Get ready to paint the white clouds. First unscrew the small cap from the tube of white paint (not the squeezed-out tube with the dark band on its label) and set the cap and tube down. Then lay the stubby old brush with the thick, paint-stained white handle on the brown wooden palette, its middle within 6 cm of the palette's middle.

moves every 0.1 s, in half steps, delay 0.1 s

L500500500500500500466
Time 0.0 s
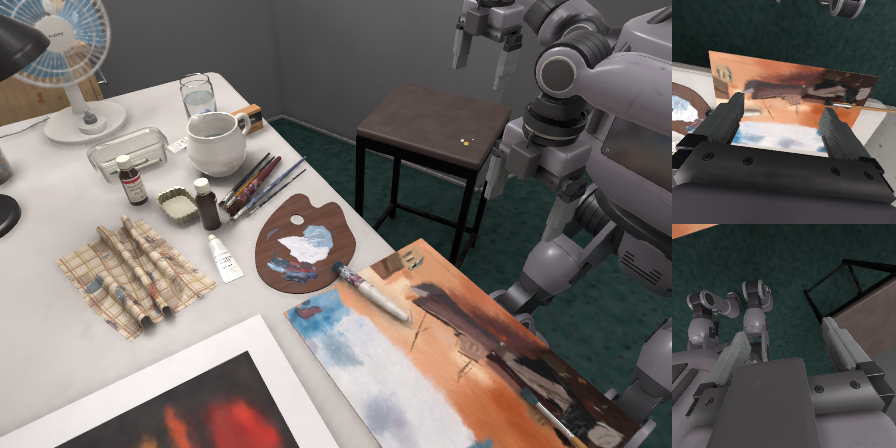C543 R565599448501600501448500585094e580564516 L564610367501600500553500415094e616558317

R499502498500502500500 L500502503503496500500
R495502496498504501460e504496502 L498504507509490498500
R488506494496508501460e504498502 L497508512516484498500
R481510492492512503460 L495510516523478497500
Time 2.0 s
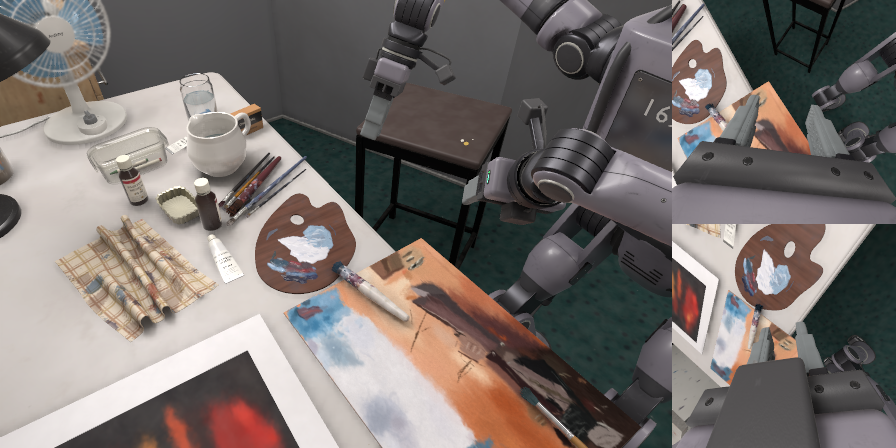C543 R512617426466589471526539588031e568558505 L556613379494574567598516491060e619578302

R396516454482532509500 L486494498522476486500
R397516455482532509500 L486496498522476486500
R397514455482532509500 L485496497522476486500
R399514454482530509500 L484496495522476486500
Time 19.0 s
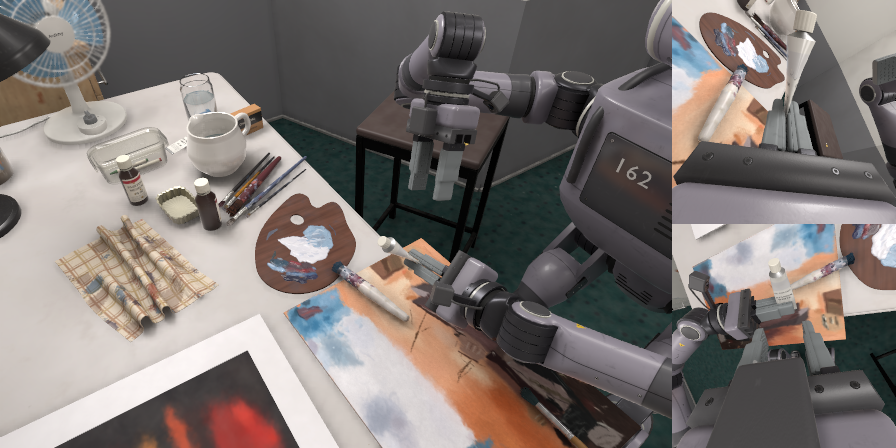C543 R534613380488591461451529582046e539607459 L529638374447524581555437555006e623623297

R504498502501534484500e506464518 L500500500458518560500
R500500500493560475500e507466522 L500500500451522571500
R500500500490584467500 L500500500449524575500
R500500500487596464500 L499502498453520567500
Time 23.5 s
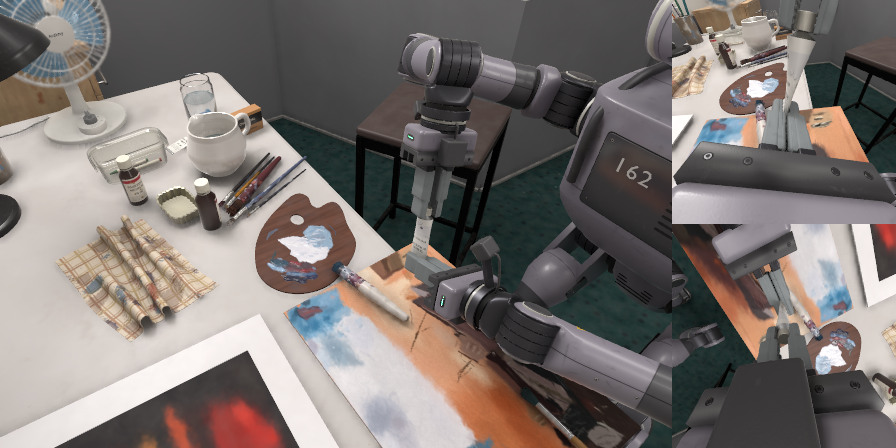C543 R533621377489594467407478469015e541595463 L529638374447524581584527547006e624630299

R500500500506454518500
R500500500512412531500
R500500500513388540500
R502500499513384540500
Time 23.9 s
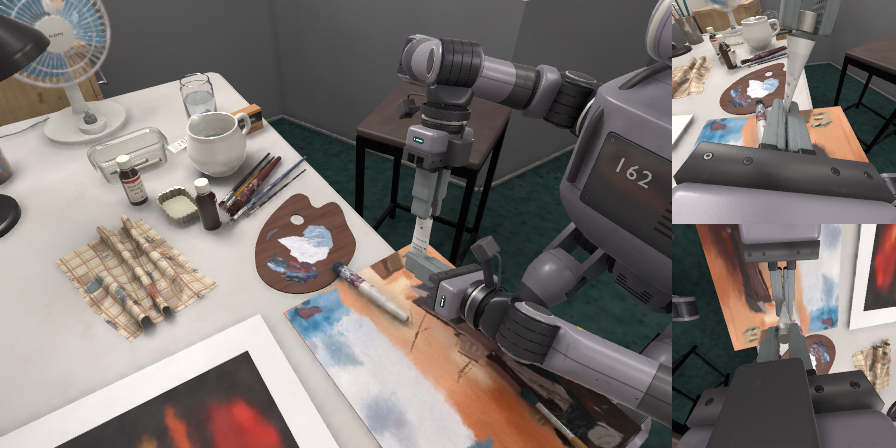C543 R533621377488594467432468434016e541596462 L529638374447524581584527547006e624630299

R503500500515382542500e500500500
R503500500515382542500
R501500502515384542500
R500500500516384541500
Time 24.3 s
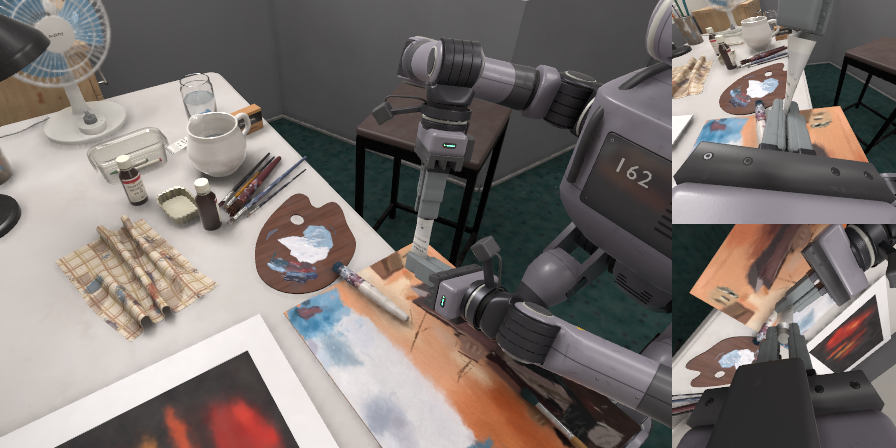C543 R533620377488594467515468406015e541597462 L529638374447524581584528547006e624631299

R500500500516384541500
R501500502515384542500
R500500503515384542500
R500500503515384542500
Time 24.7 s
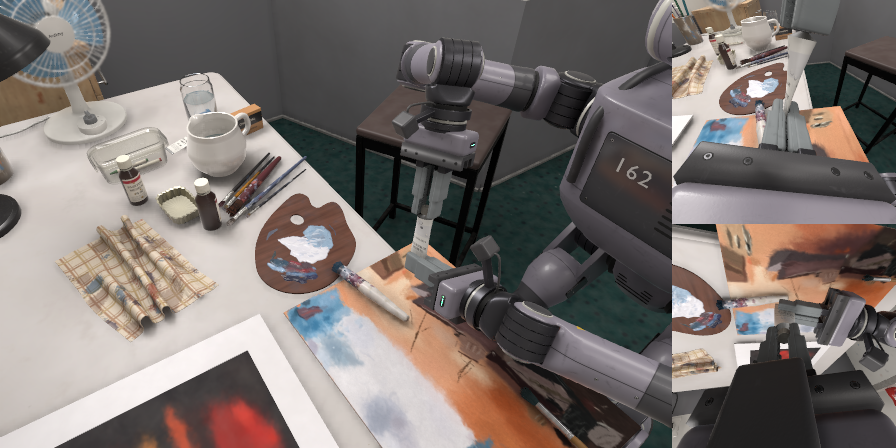C543 R533621377488594467586493449015e540598461 L529638374447525581584528547006e624630299

R500500500515384542500e500498500
R500500500515386542500
R501500502516384541500
R501500502516384541500
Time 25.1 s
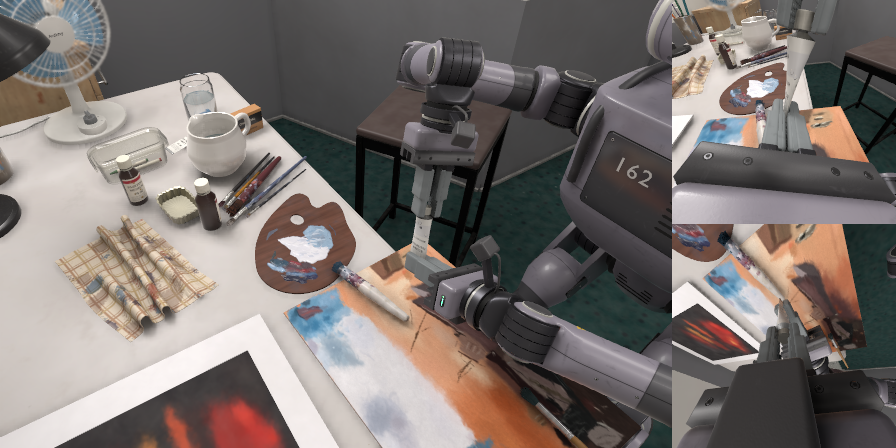C543 R533620377488594467588525541015e540599461 L529638374447525581584527547006e624630299

R500500500515384542500
R500500500515384542500
R501500502515384542500
R501500502516384541500
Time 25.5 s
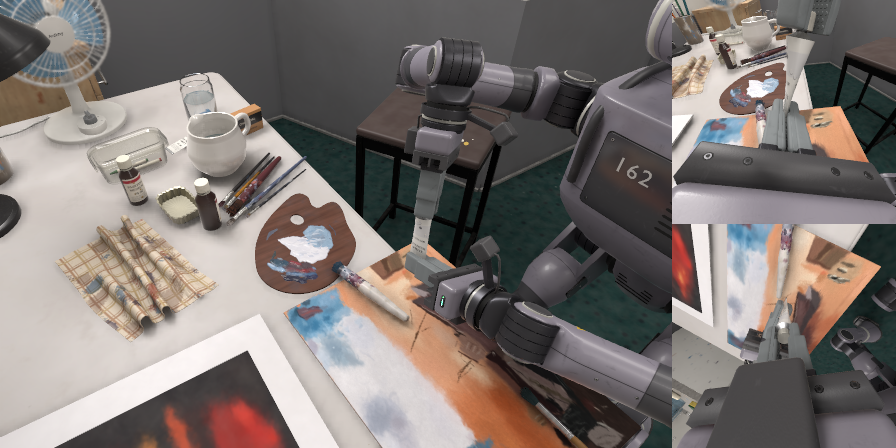C543 R533620377488594467519535592015e540600461 L529638374447524581584527547006e624630299

R500500500516384541500
R500500500516384541500e500498497
R500500500515384542500
R498500501515386542500
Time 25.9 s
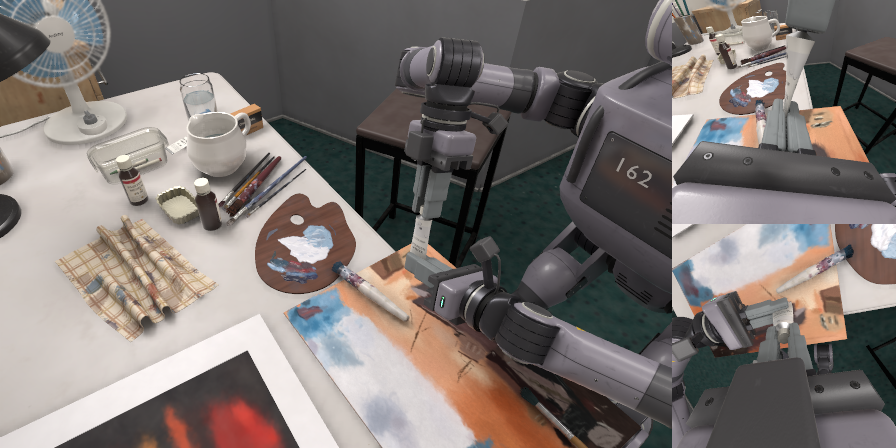C543 R533620377489594467444522580015e540601460 L529638374447524581584527547006e624631299

R498500501514394537500
R500500500513408533511
R500500500509442521500
hold
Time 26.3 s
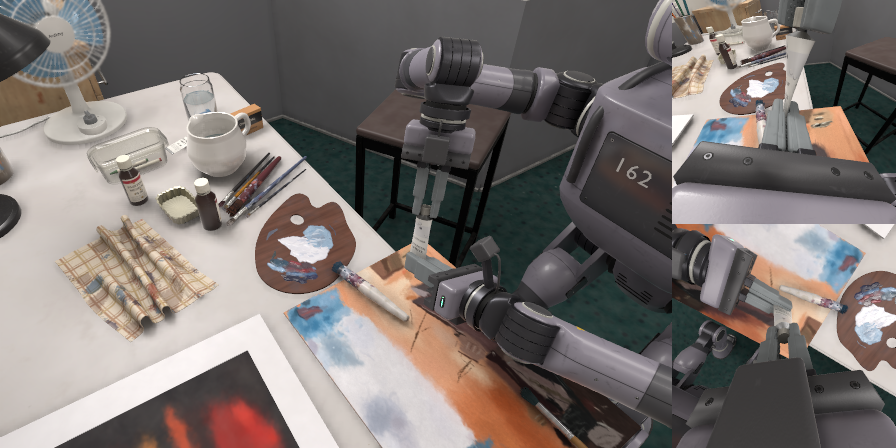C543 R533620377489594467403497524015e539601460 L529638374447524581584527547006e624630299

hold
R500500500499504498500
R500500500495526491500
R501500502494552482500
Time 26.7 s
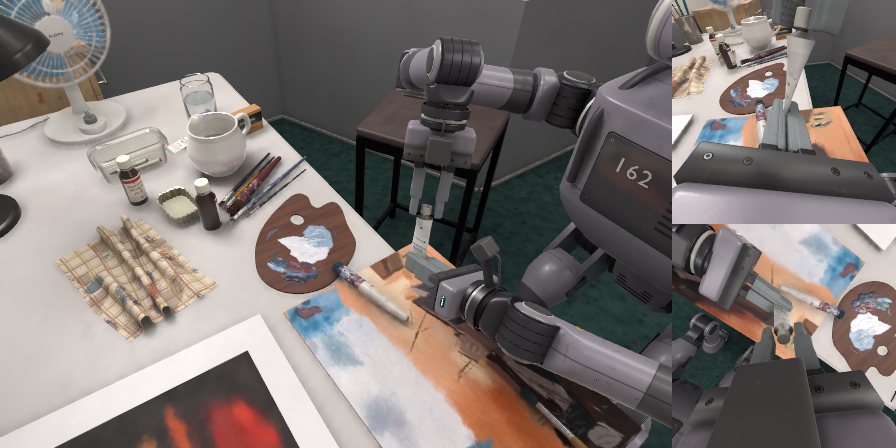C543 R533620377489594467403496523026e539601460 L529638374447524581584527547006e624630299

R500500500491580472500
R500500500487602464500e501494502
R500500500485612458500
R500498500485614458500
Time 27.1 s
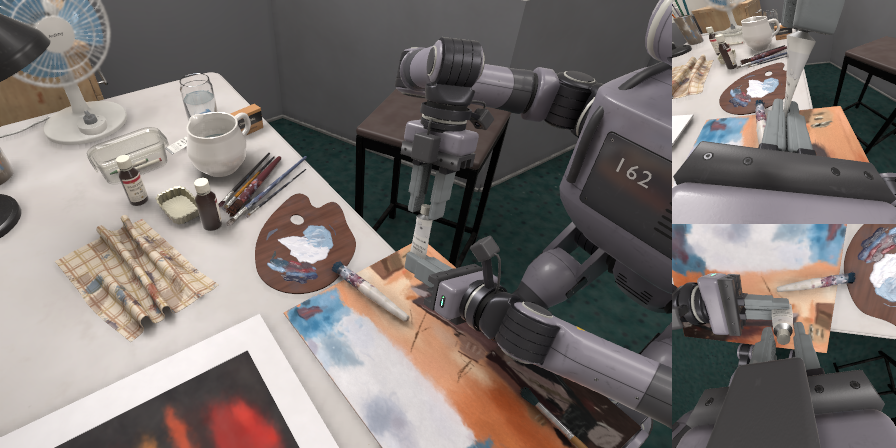C543 R533620377488594468436518575026e539601460 L529638374447524581584527547006e624630299

R500498500487614460500
R500500500487614460500
R500500500487614460500e502492506
R500500500487612460500
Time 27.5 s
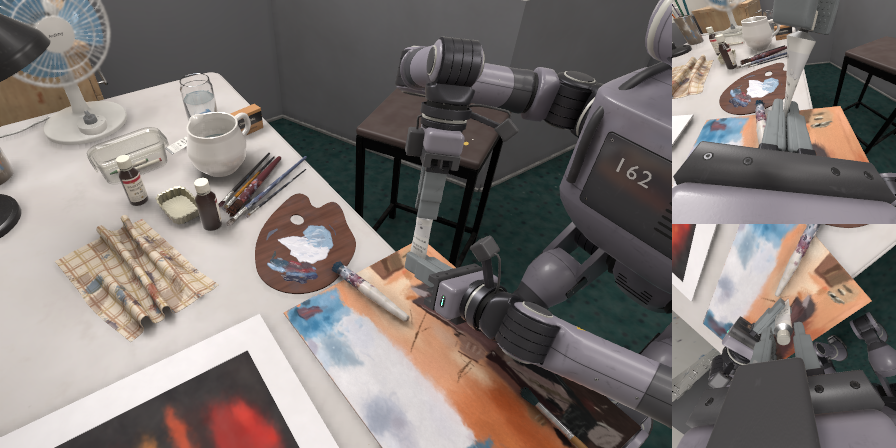C543 R533620377489594468528534590026e540600460 L529638374447524581584527547006e624631299

R500498500485614458500
R500498500485614458500
R500500500485616458500
R500500500487612460500
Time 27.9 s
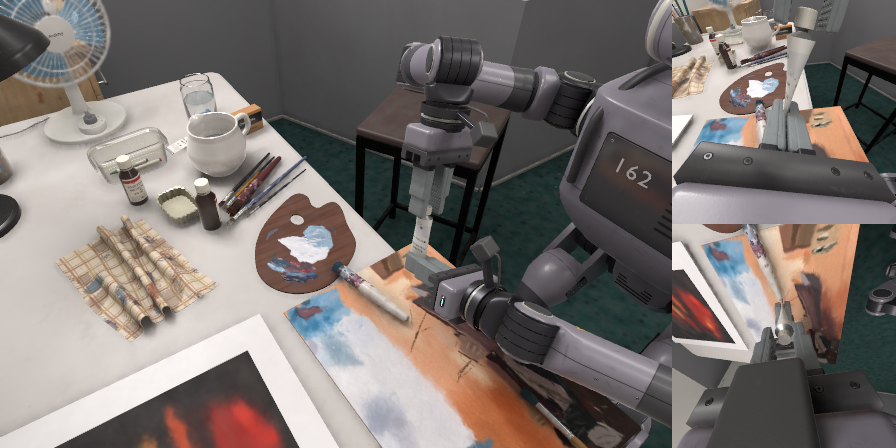C543 R533620377489594467587525543026e540599461 L529638374447524581584527547006e624631299

R500500500487612460500
R500498500487614460500
R501500502487614460500
R501500502487614460500e502490506
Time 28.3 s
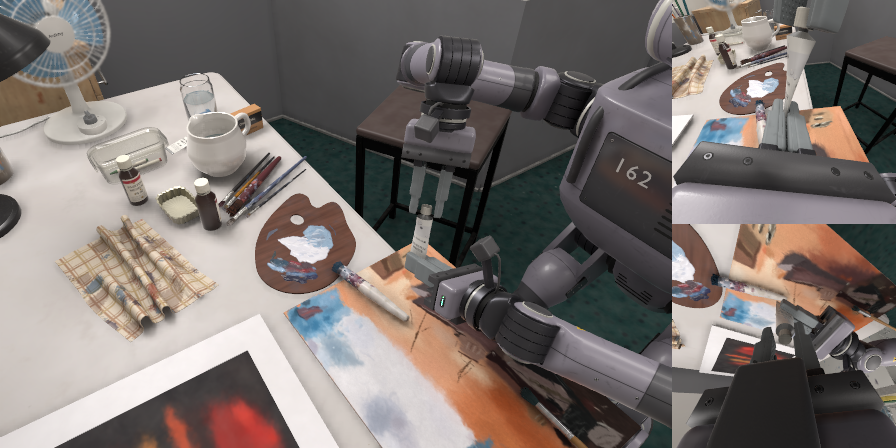C543 R533620377489594467593498462026e540598461 L529638374447524581584527547006e624631299

R500500500487614460500
R500498500487614460500
R500500500487612460500
R500500500485612458500
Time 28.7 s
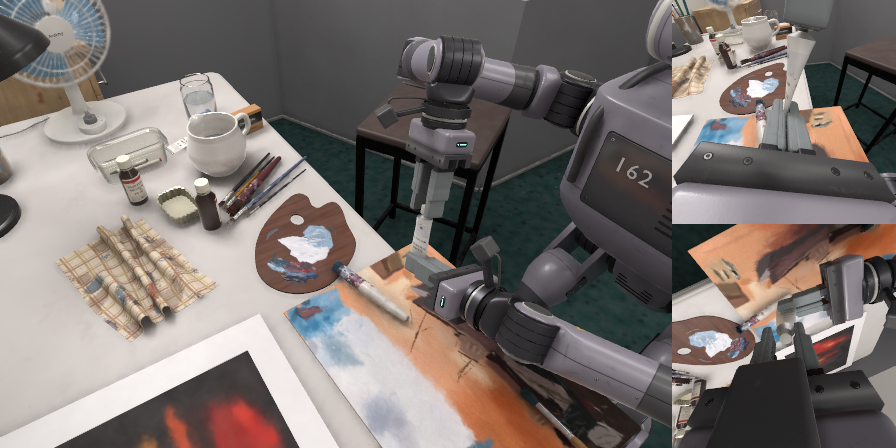C543 R533620377488594468531472409026e540597462 L529638374447524581584527547006e624630299

R500500500485612458500
R500498500487614460500
R500498500487614460500
R500500500488610461500e504488505
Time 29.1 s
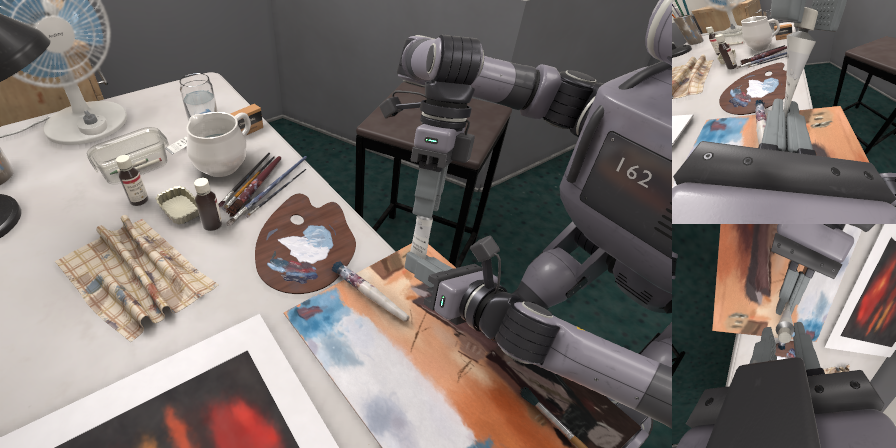C543 R533620377489594467447466422026e541596462 L529638374447524581584527547006e624630299

R500500500489592466500
R500498500490570475474
R500500500496540485500
hold
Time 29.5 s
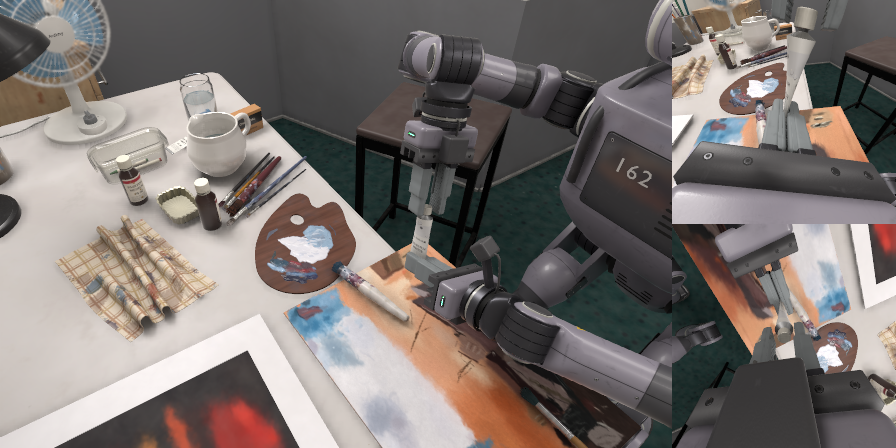C543 R533620377489594467406479472026e541594463 L529638374447524581584527547006e624630299

hold
hold
hold
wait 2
R500500500505454516500
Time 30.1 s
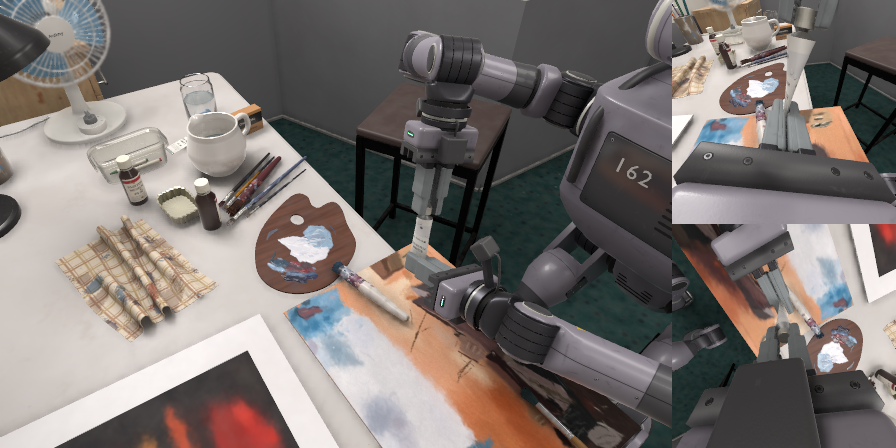C543 R533620377489594468406479473015e541594463 L529638374447524581584527547006e624630299

R500500500510408533500
R500500500513386540500
R500500500515384542500
R501500502515384542500
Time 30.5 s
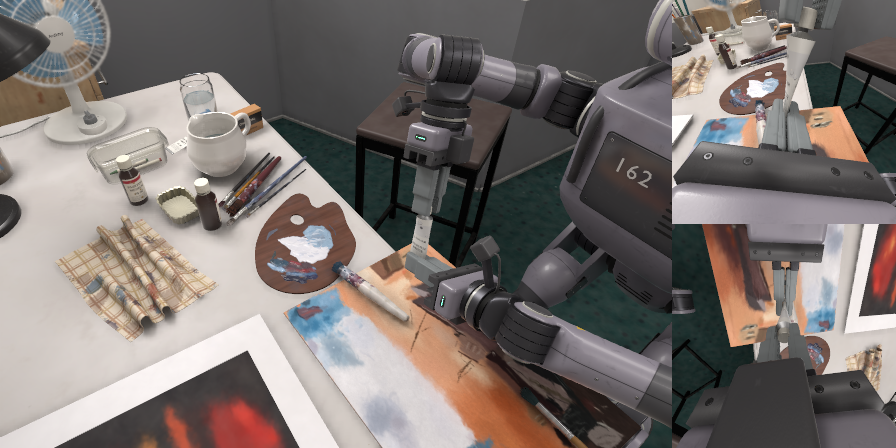C543 R533620377489594467438468428015e541596462 L529638374447524581584527547006e624630299

R503500500513384540500
R501500502513386540500
R500500500515384542500e500500500
R500500500516384541500
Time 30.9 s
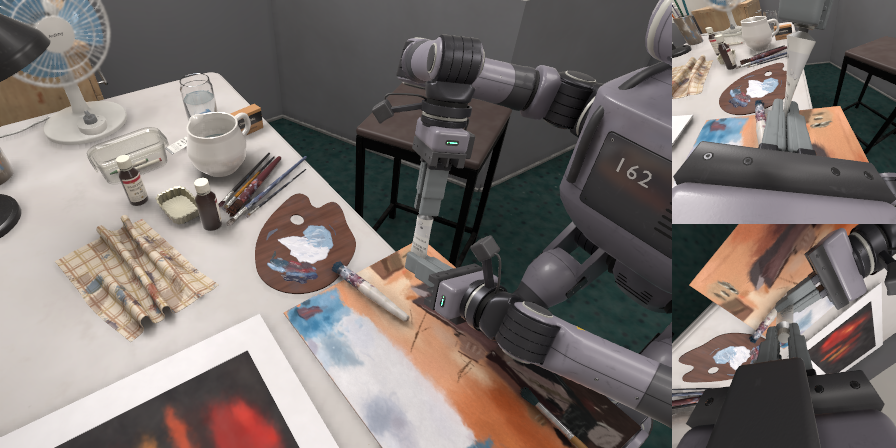C543 R533620377488594467522470407015e540597462 L529638374447524581584527547006e624631299

R500500500516384541500
R501500502515386542500
R501500502515386542500
R501500502515384542500
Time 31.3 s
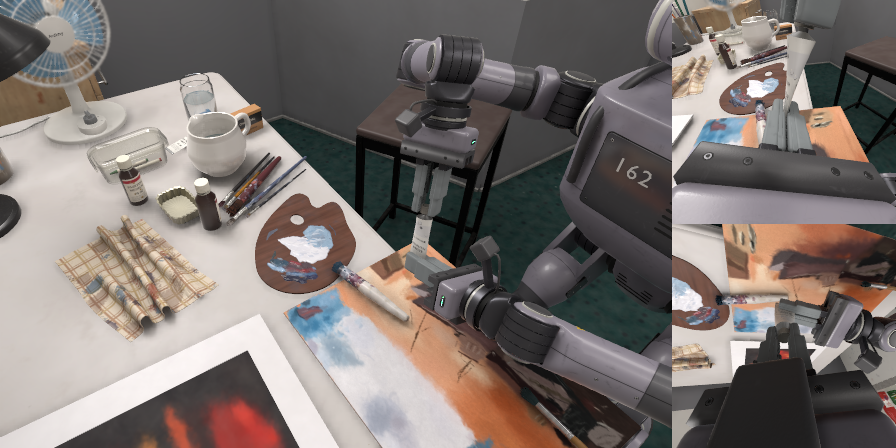C543 R533620377488594467589495455015e540598461 L529638374447524581584527547006e624630299

R500500500515382542500
R500500500515384542500
R500500500516384541500e500500500
R500500500515386539500
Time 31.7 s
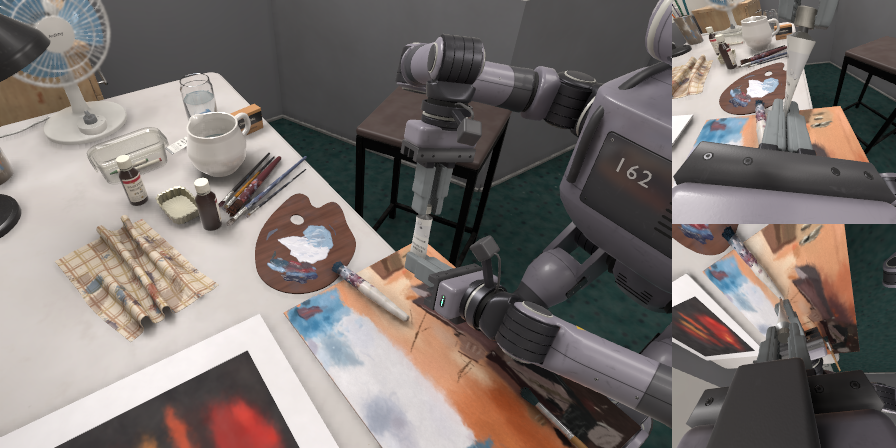C543 R533619377488594467589525538015e540599461 L529638374447525581584527547006e624630299

R501500502515384539500
R501500502515384542500
R501500502515382542500
R500500500515384542500
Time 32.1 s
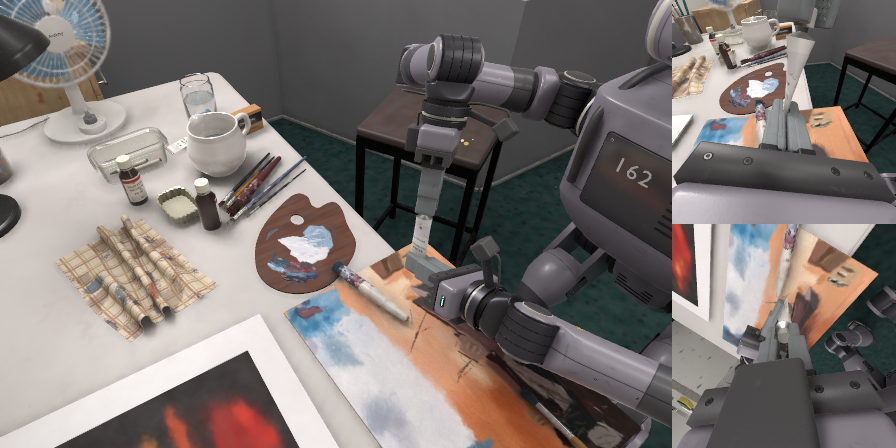C543 R533619377489594467522535591015e540600461 L529638374447524581584527547006e624630299

R499500498515386542500
R500500500515384542500e500500500
R500500500515384542500
R500500500513390540500
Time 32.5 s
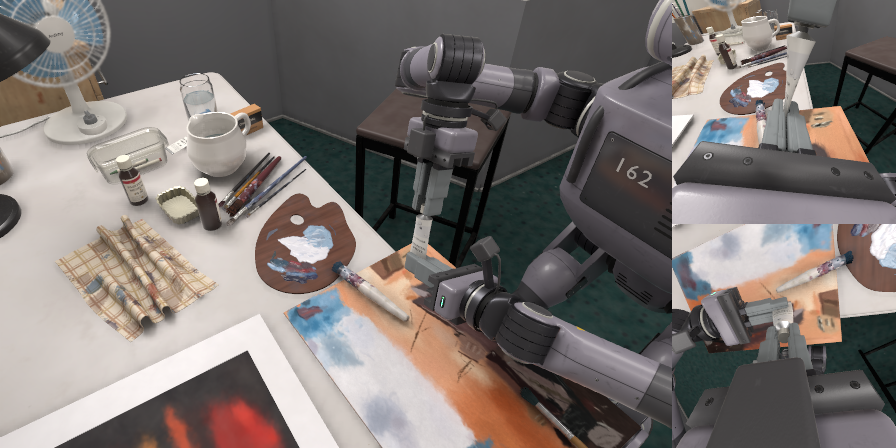C543 R533619377489594467438519576015e540601460 L529638374447524581584527547006e624631299

R500500500511402534500
R501496502507438522500
R500494503
R501490504501496502500
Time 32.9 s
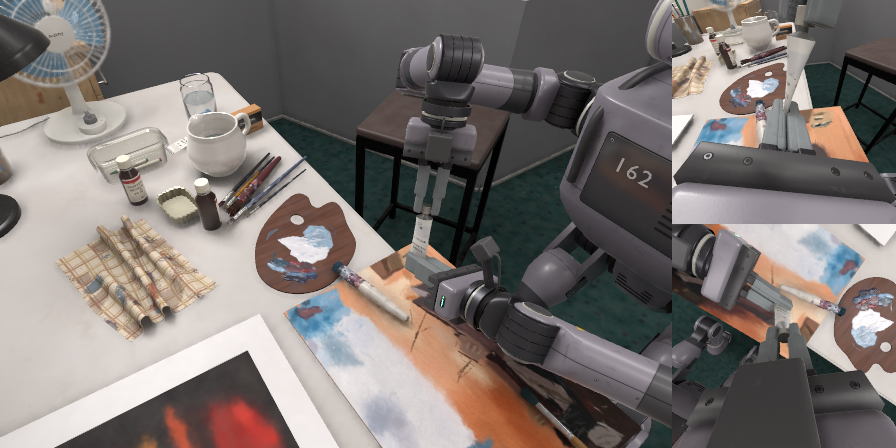C543 R533619378489594467402496522015e539601460 L529638374447524581584527547006e624631299

R500490503
R501494502
hold
hold
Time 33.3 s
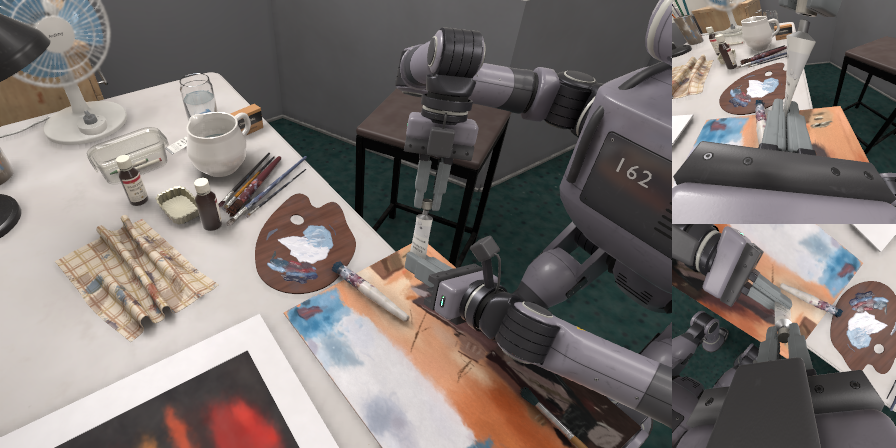C543 R533618378489594468402495520015e540600460 L529638374447524581584527547006e624630299

hold
R500496503
R497490510500502500500
R490484523502508499500
R478486537502514496500
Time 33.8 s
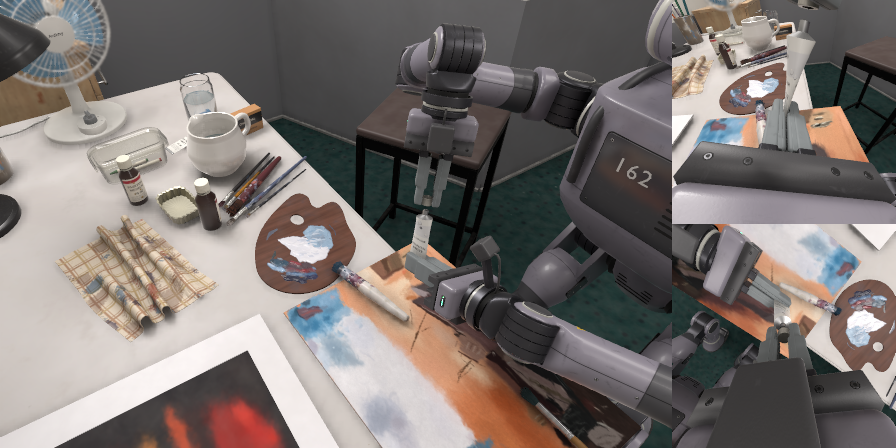C543 R533616380488594468402495521015e540600460 L529638374447524581584527547006e624630299

R466494554505520494500
R456506567507526492500
R449520572507530492500
R446536574508532491500e510510553
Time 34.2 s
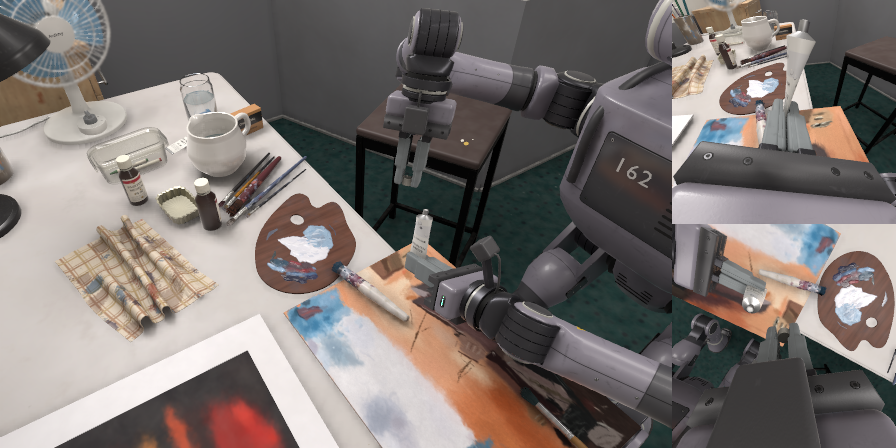C543 R525616392488596473407499536015e541600467 L529638374447524581584527547006e624630299

R446544574508532491500e511516550
R445546576508534491500e512518549
R446550577508534491500e513524546
R446552577508534491500e512518539
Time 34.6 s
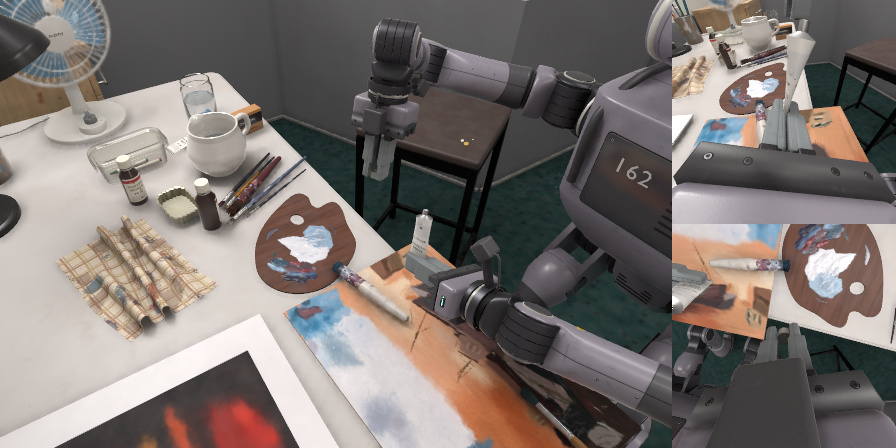C543 R514625408489598482418502558015e543603477 L529638374447524581584527547006e624631299

R446552574508534491500
R446550574508534491500
R448548573507532492500
R447550576508534491500
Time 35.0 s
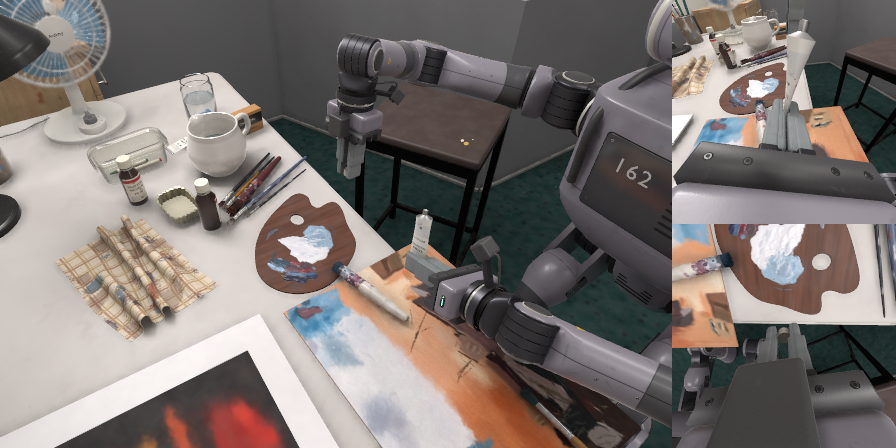C543 R503636424492599490435503576015e546607485 L529638374447524581584527547006e624631299

R447550576508534491500
R449550575508534491500
R451552571507530492500
R453556567508526494500
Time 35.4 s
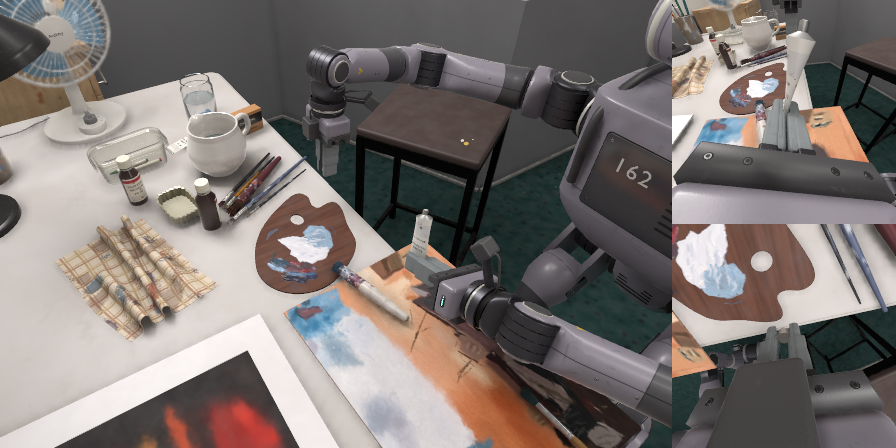C543 R492647440497600497456502590015e547610488 L529638374447524581584527547006e624630299

R459558555505520496500
R466558544503512498500
R476556534502506499500
R484550522
